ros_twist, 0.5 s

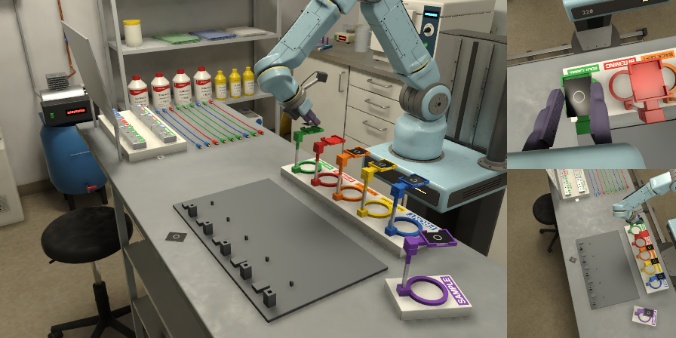R 414 -66 186, -67 8 -74, 0 100 10, 33. Base. Camera 1141 864 612, -45 -78 -44, -87 50 -1

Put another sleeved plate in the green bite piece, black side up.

twist: {linear: {x: -0.006, y: 0.000, z: -0.009}, angular: {x: 0.00, y: -0.01, z: 0.04}}
gripper: {position: 0.001}
cmd_vel: {linear: {x: 0.000, y: 0.000}, angular: {z: 0.000}}
